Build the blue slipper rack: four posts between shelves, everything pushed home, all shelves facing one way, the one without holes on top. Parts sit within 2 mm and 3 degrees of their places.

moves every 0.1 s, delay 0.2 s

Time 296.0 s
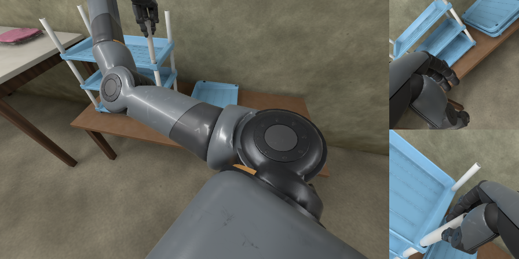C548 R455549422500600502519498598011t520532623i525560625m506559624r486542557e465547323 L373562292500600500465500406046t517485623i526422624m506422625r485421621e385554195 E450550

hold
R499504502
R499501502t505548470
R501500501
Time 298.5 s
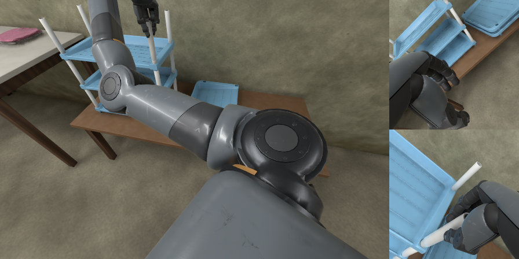C548 R456551422500600501519499598011t516532623i525560625m506561625r486542557e465547322 L373562292500600500465500406046t517485623i526422624m506422625r485421621e385554195 E450550

R501504500
hold
hold
R500500500
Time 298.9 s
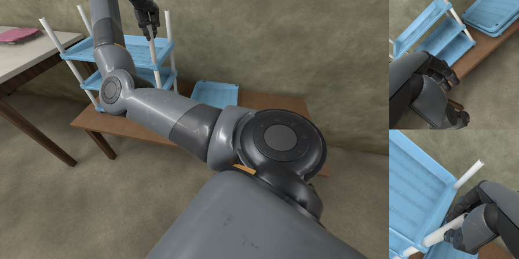C548 R456553422500600501519499598011t516532623i525560625m506561625r486542557e465549322 L373562292500600500465500406046t517485623i526422624m506422625r485421621e385554195 E450550

Rt506538482i498479491m500479488
R500501500t502514496i499492498m500492497
Rt500499500i500501500m500501500
R500502499i500501500
R500503500501500499500t500499499i500502499m500502499
R500506500503500499500t500499499i500502499m500502499
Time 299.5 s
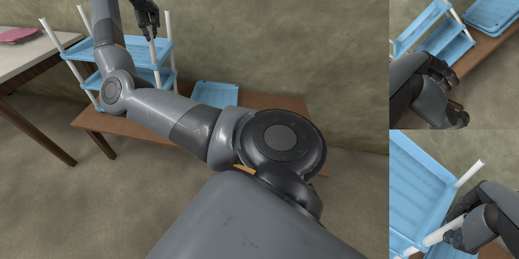C548 R456553422500600501519499598015t517530623i525561625m506562625r486542557e465549322 L373562292500600500465500406046t517485623i526422624m506422625r485421621e385554195 E450550

R500511500505500499500t500496500i501505500m500505500r500499501
R500516500507500499500t500490500i501511500m500511500r500499505
R500517500509500498500t500488501i501512500m500512500r500498506e500531489
R500516500508500498500t500492501m500508500r500498506e503531493
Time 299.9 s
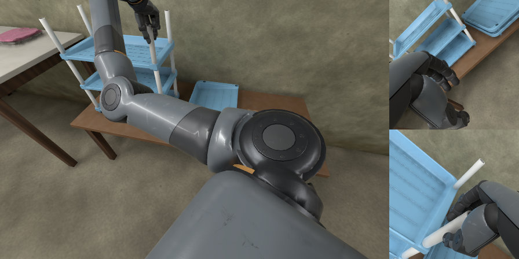C548 R456557422501600507519493598022t517527623i525565624m506566625r487542558e464555318 L373562292500600500465500406046t517485623i526422624m506422625r485421621e385554195 E450550

R501515500506500499500r500499505e504525495
R501513500e504518497
R500513499e504513499
R500516500e505513500
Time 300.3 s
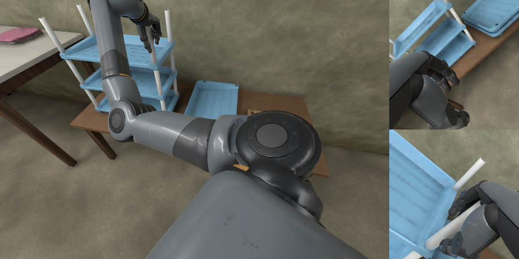C548 R456563423503598517519482597042t516517624i526576624m506576625r487540565e465566316 L373562292500600500465500406046t517485623i526422624m506422625r485421621e385554195 E450550

R500519501r500500501e504511500
Re503509499
hold
R499518503
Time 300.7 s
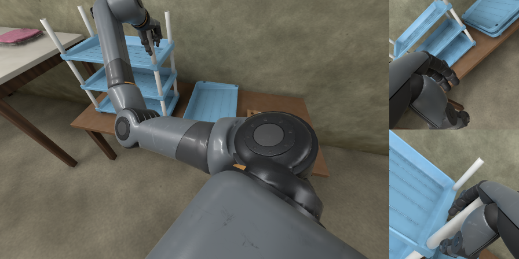C548 R456564423503598519519480596043t516517624i526576624m506576625r487540566e466569317 L373562293500600500465500406046t517485623i526422624m506422625r485421621e385554196 E450550

hold
R498516502
R499504502e504503505
R500489501e504496510
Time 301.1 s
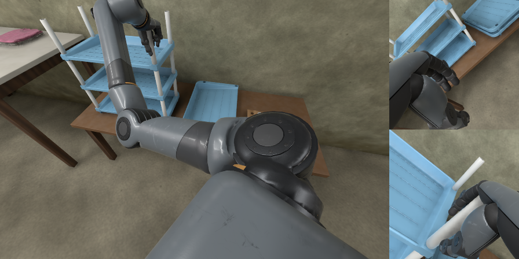C548 R456564423503598519519481596043t516517624i526576624m506576625r487540567e466568318 L373562293500600500465500406046t517485623i526422624m506422625r485421621e385554196 E450550

R501469501496500500500
R500451499495500501500
R500444498493500501500
R499446500492499501500t500498500i500502501m500502500
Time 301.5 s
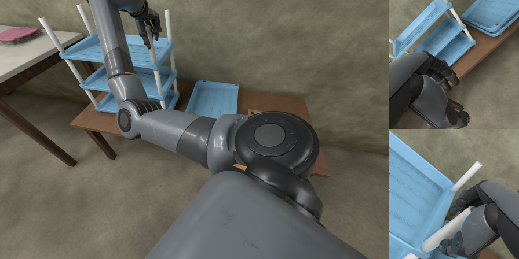C548 R456552422503599513519487597043t516517624i526576624m506576625r487540567e467560322 L374562292500600500465500406046t517485623i526422624m506422625r485421621e385554194 E450550

R497451499492495502500 L499501502500497500500
R494458496493490502500i500501500 L498501504500494500500
R491468493496486501500 L497501504500491500500
R489477491499483500500 L496501505500489500500
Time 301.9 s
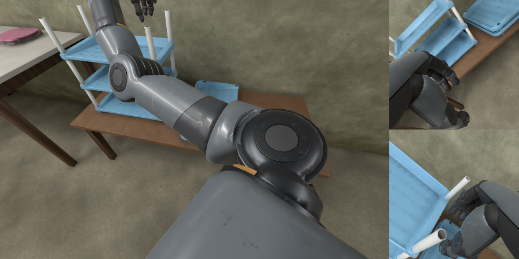C548 R455531421500600501512499599046t516516624i526578625m506578625r487540567e470538329 L373563293500600500469500405046t517485623i526422624m506422625r485421621e385554194 E450550

R487484490500482500500 L495503505500488500500
R486487489500482500500 L495503506500488500500
R486488488500482500500 L495504505500488501500
R486489488500482500500 L496504505500488501500
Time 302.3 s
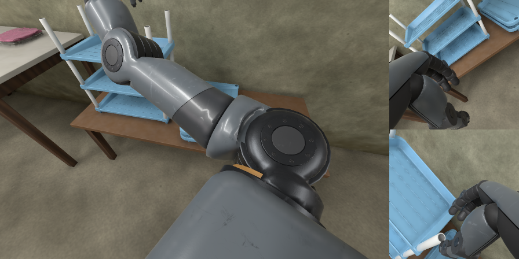C548 R450524417500600500489500599046t516515624i526578625m506578625r487540567e470532328 L371563295500600500483500401046t517485623i526422624m506422625r485421621e385554194 E450550

R485490488500482500500 L496506505500488500500
R484493487500482500500 L496506505500488500500
R482495486500482501500 L496507505500488500500
R482496486500483501500 L497508504500488500500
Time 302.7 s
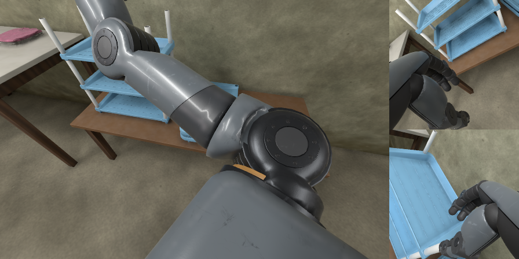C548 R444519412501600500463500593046t516515624i526578625m506578625r487540567e469528326 L369565297500600500502500400046t517485623i526422624m506422625r485421621e385554194 E450550

R485497487500485500500 L497507503501490500500
R488498489500488500500e497492494 L498506503501492500500
R493499494500493500500e499495497 L499503502
Re500498499
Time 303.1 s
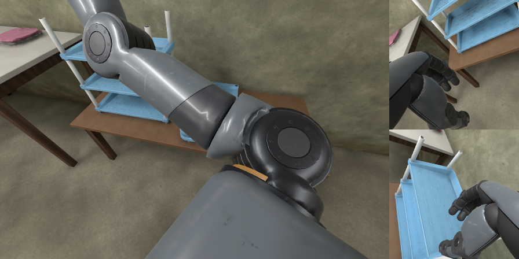C548 R436518406500600501440500580046t516515624i526578625m506578625r487540567e468525323 L368569299500600500519500402046t517485623i526422624m506422625r485421621e385555193 E450550

hold
hold
E502500
E518500
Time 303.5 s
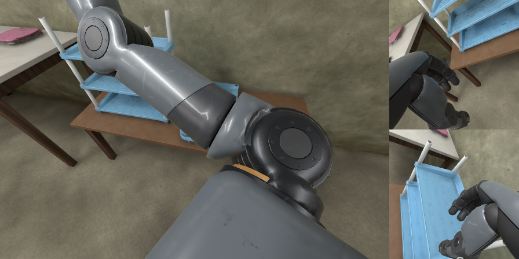C548 R435517405500600501438500579046t516515624i526578625m506578625r487540567e468524322 L368568300500600501520500402046t517485623i526422624m506422625r485421621e385555193 E450550

E547500
E581500
E606500
L500500500500499500500 E616500
